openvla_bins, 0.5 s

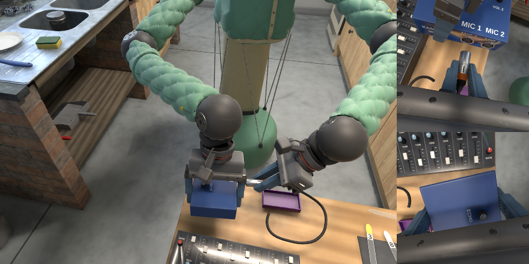R 35 152 619, -2 87 50, -100 -6 7, 100. L 145 120 643, -62 51 59, 9 -70 70, 18. Camera 665, -1 -71 -70

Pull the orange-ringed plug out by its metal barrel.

128 130 130 128 128 128 208 133 129 129 128 128 128 0
